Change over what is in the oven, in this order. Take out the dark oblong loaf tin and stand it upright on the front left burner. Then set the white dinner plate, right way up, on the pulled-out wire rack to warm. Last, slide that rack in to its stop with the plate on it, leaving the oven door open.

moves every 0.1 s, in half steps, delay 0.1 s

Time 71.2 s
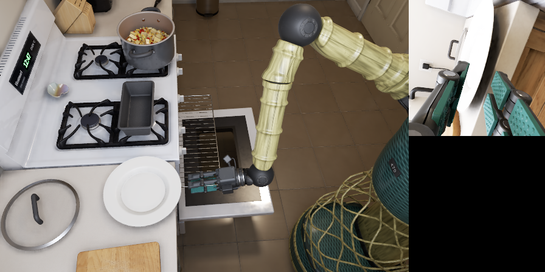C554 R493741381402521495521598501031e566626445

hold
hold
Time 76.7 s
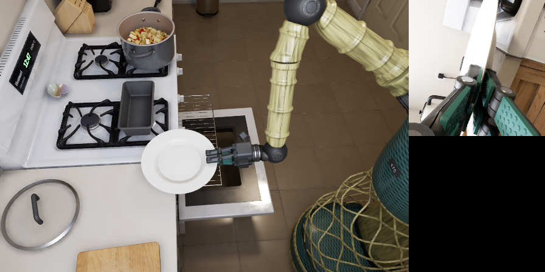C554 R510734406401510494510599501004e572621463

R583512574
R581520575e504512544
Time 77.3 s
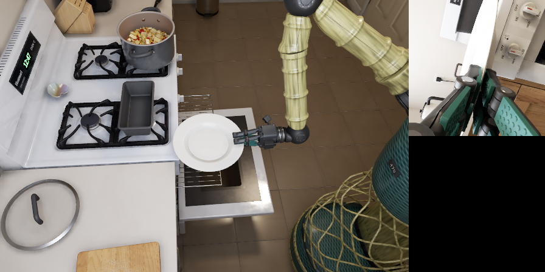C554 R536740430401510494510599501004e574624478

R551564578e479572540
R542570576e479578538
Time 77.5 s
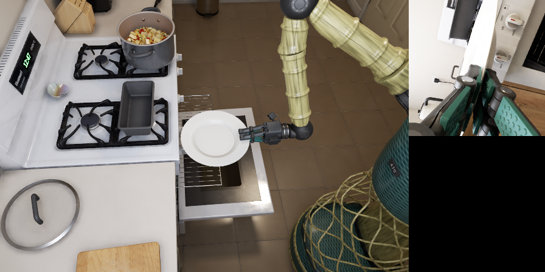C554 R542746439401510493510599501004e573630482

R532580575e480584536
R517582572e484584533
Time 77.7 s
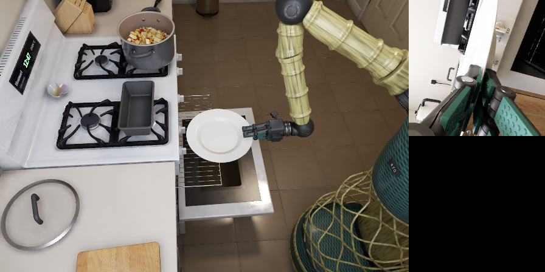C554 R547754447401510493510599501004e571638487

R507584570e486582533
R498584567e487582531
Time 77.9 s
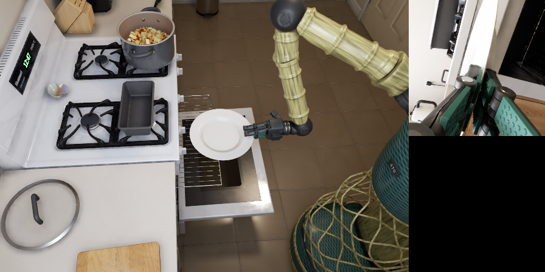C554 R549763455401510493510599501004e569647490

R490586567e491578530
R479586565e495574527
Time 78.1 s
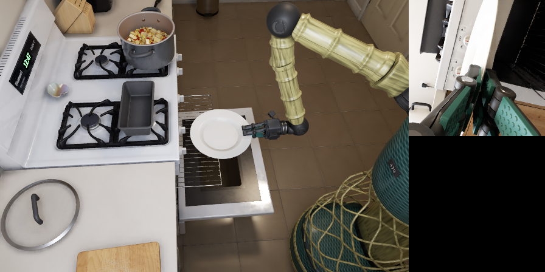C554 R549772462401510494510599501004e568655493

R473586564e498570525
R467580563e500566522
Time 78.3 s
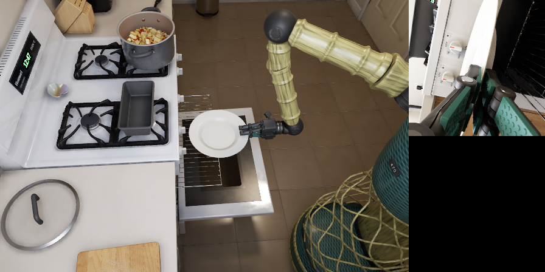C554 R547782469401511494511599501004e568663496

R462578562e499562518
R456576561
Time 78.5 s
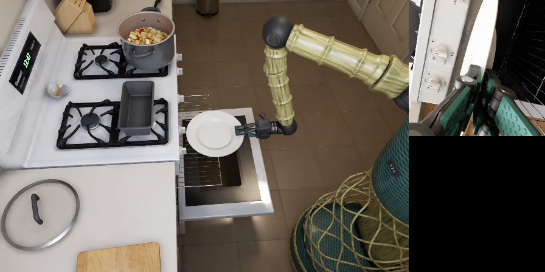C554 R543791476401511494511599501004e568671498

R452576562
R450572562
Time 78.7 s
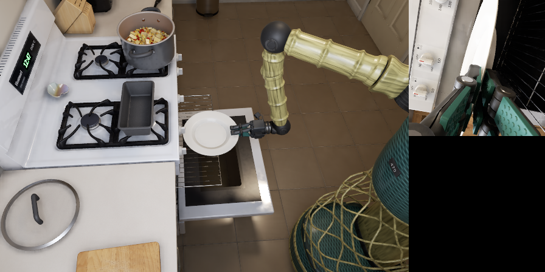C554 R538800483401511494511599501004e568677499

R446570563
R444568561
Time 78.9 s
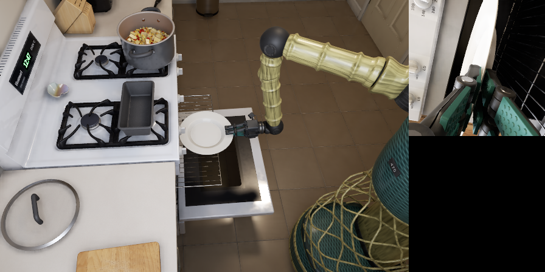C554 R533809490401511494511599501004e569684501

R442566561
R442564561e506562497
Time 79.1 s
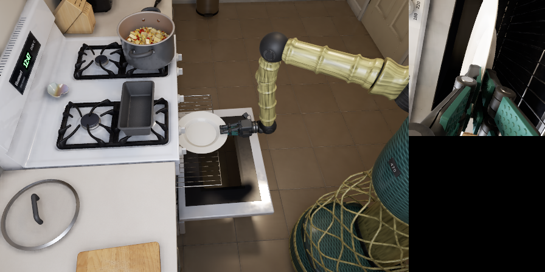C554 R527817497401511494511599501004e570691502

R442562561e507566495
R446558549499502504500e509560494
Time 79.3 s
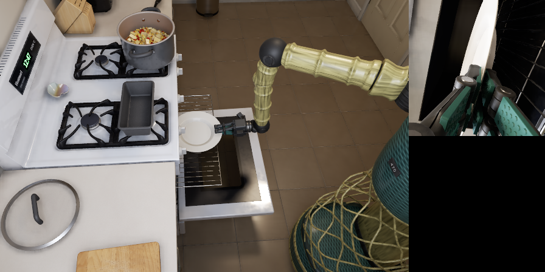C554 R520824504401511494511599501004e570698502

R455552533500502500500e509548496
R466542516499502496500e505534493
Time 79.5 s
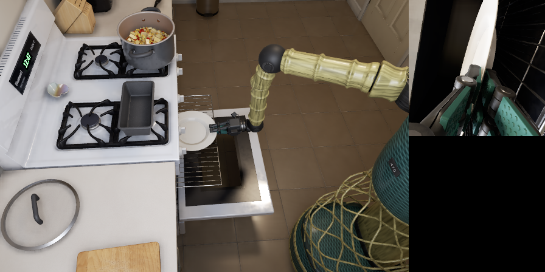C554 R514831510401511494511599501004e571705501

R478534504501500496500
R487528496501500496500
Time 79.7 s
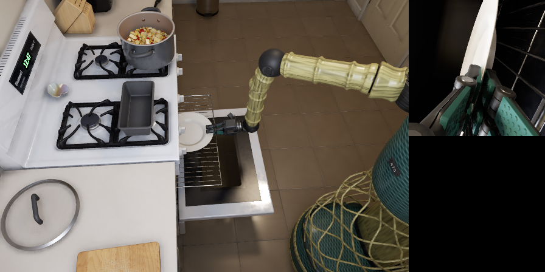C554 R511837512401515494515599501004e572709501

R495524495499500496500
R500518498
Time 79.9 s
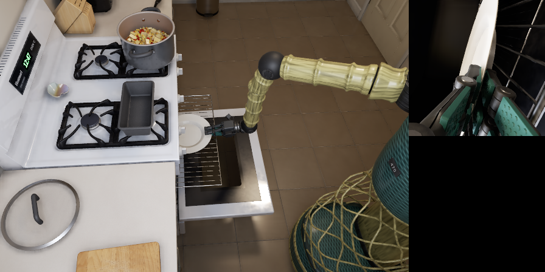C554 R509840512402517494517599501004e572711499

R502510500
hold
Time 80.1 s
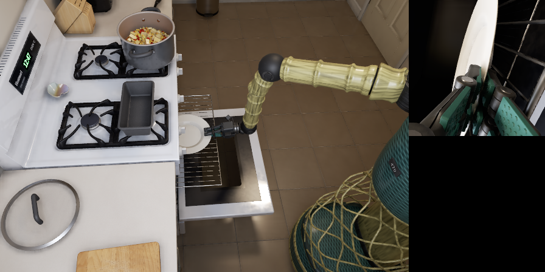C554 R509842512402517494517598501004e572713499

R502506500499500496500
hold
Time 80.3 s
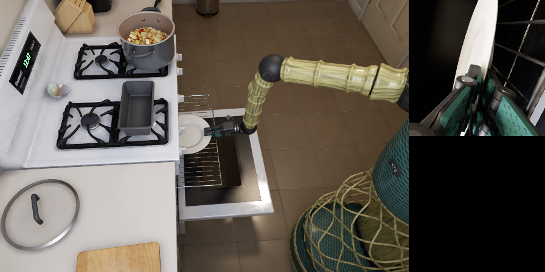C554 R509842512402517494517599501004e572713499

hold
R500498498
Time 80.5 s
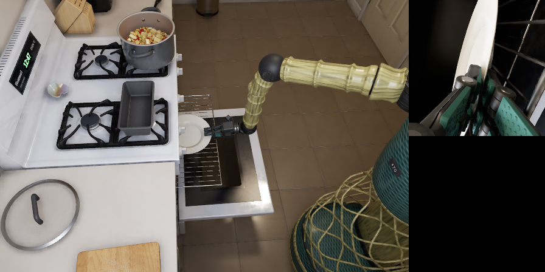C554 R509842512402517494517598501004e572713499

R500494498501500492510
R500492498499500494509
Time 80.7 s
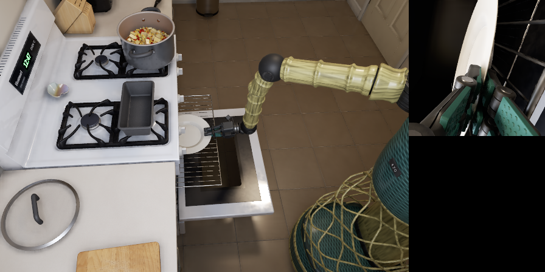C554 R509842512402518494518598501004e572712499

hold
hold
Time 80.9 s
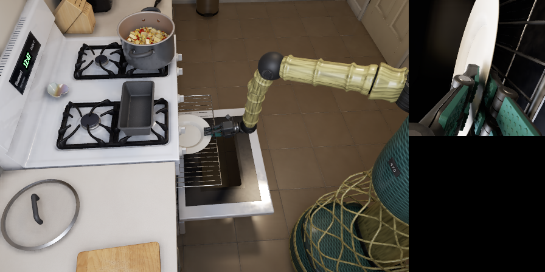C554 R509841512402520494520598501014e571710499

R502498500
R516498501
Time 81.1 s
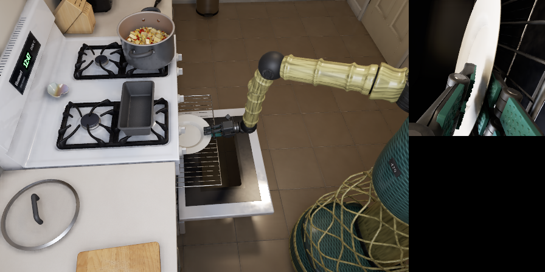C554 R509841512402520494520598501015e571710499

R533496502
R551496503
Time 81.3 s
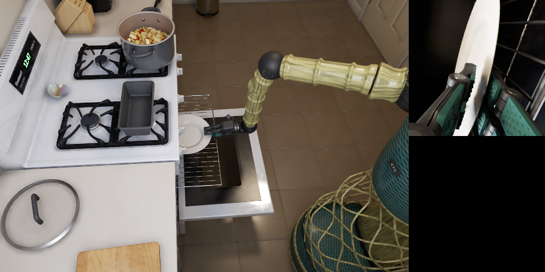C554 R510841512402520494520598501015e571710499

R562496503
R568500504
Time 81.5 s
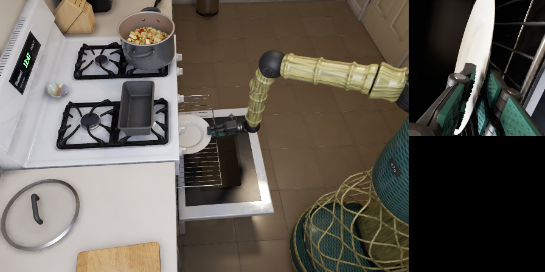C554 R515840512402521494521598501015e572709501

R565506502500500500485
R545524502e509526502
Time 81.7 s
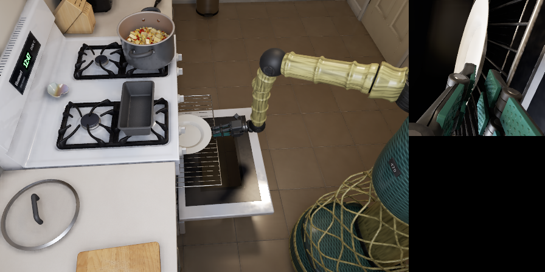C554 R523840513402521495521598501015e573709503

R516536499e504540489
R489530498
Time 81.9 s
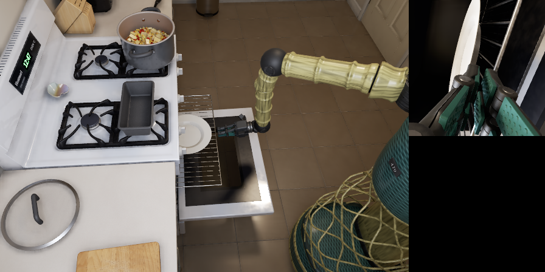C554 R528843513402521495521598501000e574711504

R477514498
R471502497
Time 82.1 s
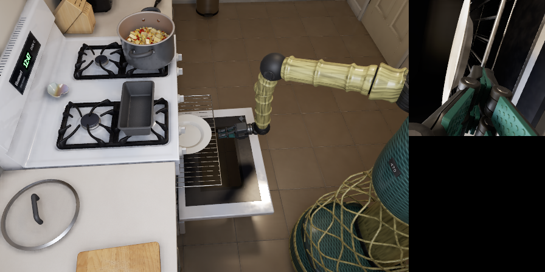C554 R527846513402521494521598501000e574715502

R465500498
R449498497
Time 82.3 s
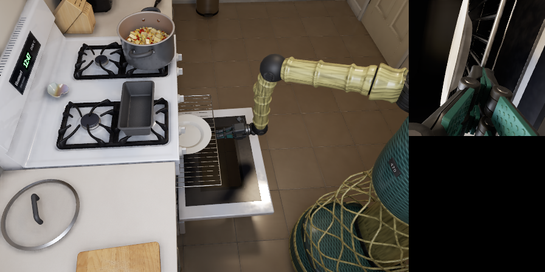C554 R525847513402521494521598501000e574716502

R432498496
R418498495
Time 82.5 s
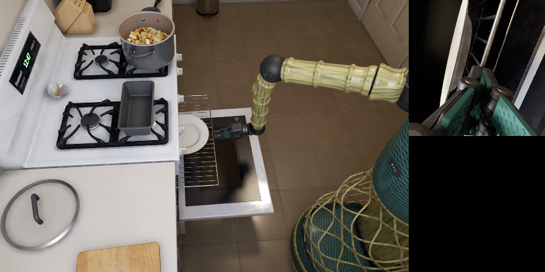C554 R520847513402521494521598501000e574716501

R411498494
R409498492
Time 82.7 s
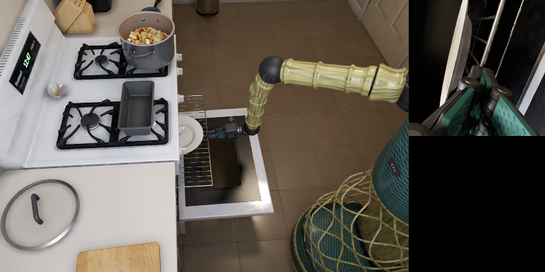C554 R511847512402521494521598501000e573716499

R409498494
R409498494
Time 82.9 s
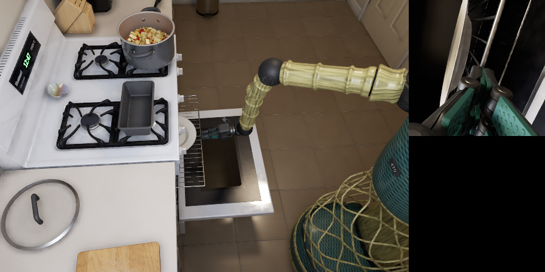C554 R502847512402521494521598501000e572717496

R411498494
R411498494
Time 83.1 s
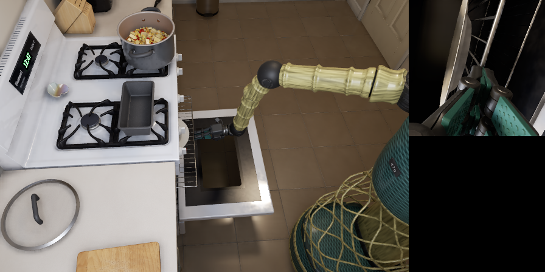C554 R492847511402521494521598501000e571719494

R413498493
R414498495
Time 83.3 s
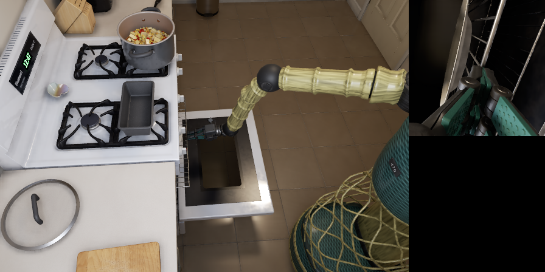C554 R483847510402521494520598501000e571721491

R420498494
R438498495
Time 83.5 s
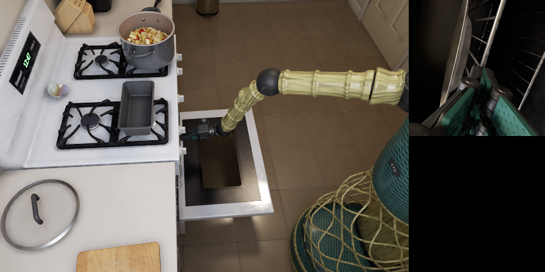C554 R473847510402520494520598501000e571725489

R459498497
R480498500
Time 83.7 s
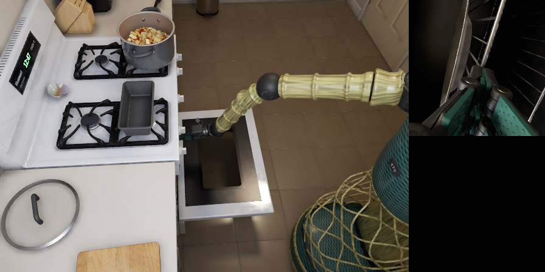C554 R466847509402520494520598501000e571728486

hold
hold
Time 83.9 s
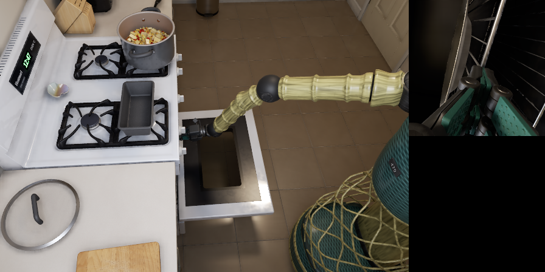C554 R463847509402521494521598501000e571730486

hold
R496498499
R492500499
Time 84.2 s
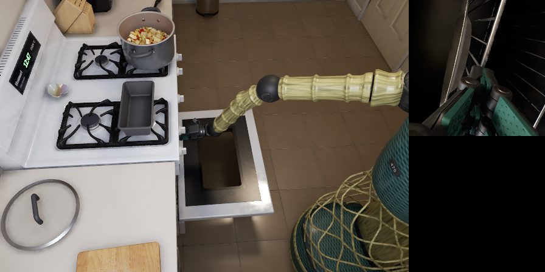C554 R463847509402521494521598501000e571729486

R489500498
R487500498
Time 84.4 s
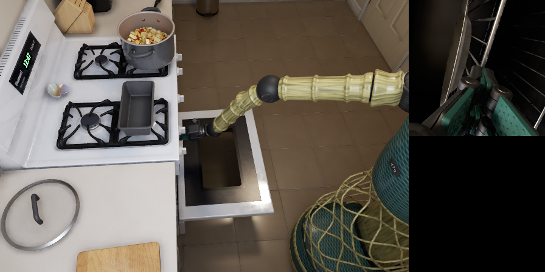C554 R462847509402521494521598501000e571730485

R487498498
R487498498
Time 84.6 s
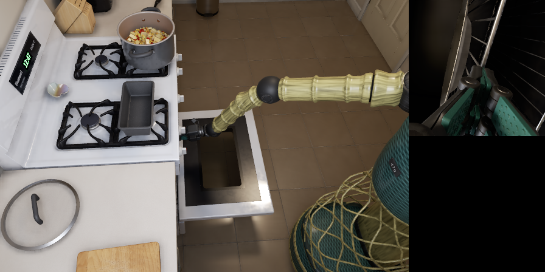C554 R461847509402521494521598501000e571731485

R487498498
R500498500
